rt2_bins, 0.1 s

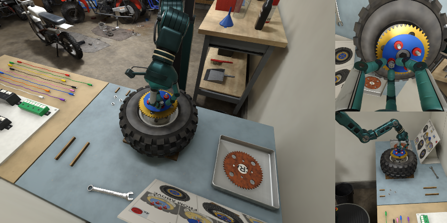R 595 79 221, -1 0 -100, -95 31 1, 24, tips 0 -21 153, 18 10 153, -17 10 152. Base. Camera 954 175 615, -63 -13 -77, -22 98 1

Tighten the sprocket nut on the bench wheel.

0 128 127 128 128 128 145 214 128 128 128 128 128 128 128 128 128 128 128 128
